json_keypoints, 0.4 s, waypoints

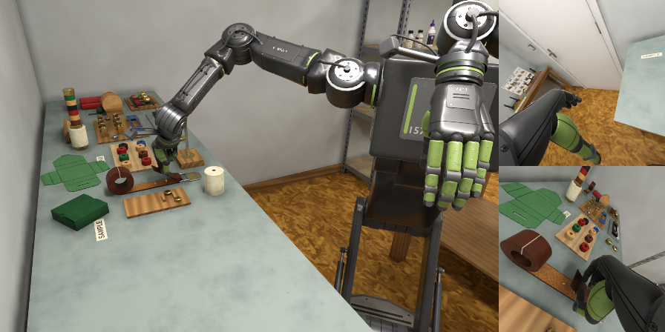R 126 -714 900, -1 1 -100, -71 -71 0, 6, tips 18 32 106, 18 63 108, 6 43 74, -10 40 66, -21 39 59. L 421 -65 1150, 0 0 -100, -100 0 0, 96, tips 15 12 123, 21 -106 124, 4 -106 125, -13 -107 122, -28 -104 102. Base. Camera 941 -174 1400, -85 -28 -45, -32 95 1
{"right": {"points": [126.9, -714.7, 1020.4, 135.6, -704.4, 900.5, 117.0, -723.1, 900.4], "thumb": [17.5, 31.6, 106.2], "index": [17.8, 62.5, 107.7], "middle": [6.2, 43.5, 74.0], "ring": [-9.8, 40.4, 65.8], "little": [-21.3, 39.1, 59.5]}, "left": {"points": [421.7, -65.4, 1269.5, 363.5, -65.3, 1149.6, 479.5, -65.2, 1149.5], "thumb": [15.0, 12.0, 123.1], "index": [21.1, -105.6, 124.2], "middle": [4.0, -106.2, 125.3], "ring": [-12.6, -106.9, 121.5], "little": [-28.1, -104.4, 102.2]}, "base": [0.0, 0.0, 0.000]}

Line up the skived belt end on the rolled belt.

{"right": {"points": [133.8, -721.8, 985.2, 142.3, -712.2, 865.2, 123.6, -731.1, 865.3], "thumb": [16.9, 31.5, 106.7], "index": [17.7, 62.7, 107.8], "middle": [6.1, 43.5, 74.1], "ring": [-9.8, 40.4, 65.9], "little": [-21.0, 39.1, 59.5]}, "left": {"points": [421.6, -65.2, 1269.5, 363.5, -65.2, 1149.6, 479.5, -65.1, 1149.5]}, "base": [0.1, 0.1, 0.000]}
